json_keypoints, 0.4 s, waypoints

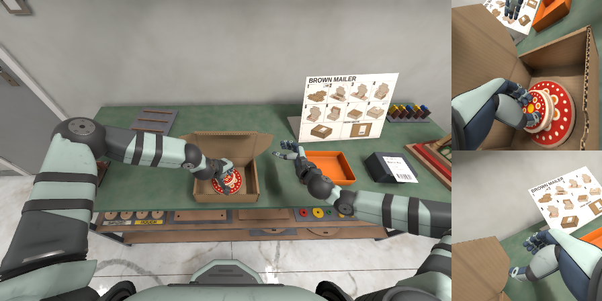R 534 -202 953, 59 74 -33, 78 -62 -1, 48, tips 13 9 105, 17 70 105, 3 70 105, -10 70 102. L 473 -1 850, 1 0 -100, -82 57 -1, 26, tips 12 -20 104, 17 -58 105, 3 -59 105, -11 -61 102. Base. Head 0 52. Camera 124 -1 1466, 62 0 -79, 0 -100 0
{"right": {"points": [464.1, -291.2, 992.3, 508.0, -181.3, 953.0, 560.9, -223.6, 952.1], "thumb": [12.8, 9.2, 104.6], "index": [17.3, 69.5, 105.4], "middle": [3.4, 69.5, 105.3], "ring": [-10.2, 70.5, 102.1]}, "left": {"points": [472.6, -0.6, 970.2, 454.6, 12.2, 850.0, 492.3, -14.1, 850.4], "thumb": [12.0, -19.5, 103.8], "index": [17.3, -57.5, 104.9], "middle": [3.4, -58.7, 104.9], "ring": [-10.5, -61.3, 102.2]}, "base": [0.0, 0.0, 0.000], "head": [0.001, 0.909]}

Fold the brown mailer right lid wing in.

{"right": {"points": [487.1, -251.6, 990.5, 521.2, -139.9, 950.7, 569.9, -170.1, 949.2], "thumb": [12.8, 14.2, 104.6], "index": [17.3, 63.4, 105.4], "middle": [3.5, 63.3, 105.3], "ring": [-10.2, 64.3, 102.1]}, "left": {"points": [470.5, 2.0, 952.3, 450.3, 17.3, 832.5, 490.0, -10.5, 832.1], "thumb": [13.1, -18.8, 104.6], "index": [17.5, -59.0, 105.4], "middle": [3.4, -60.1, 105.5], "ring": [-10.5, -61.6, 102.2]}, "base": [0.0, 0.2, 0.001], "head": [0.002, 0.907]}
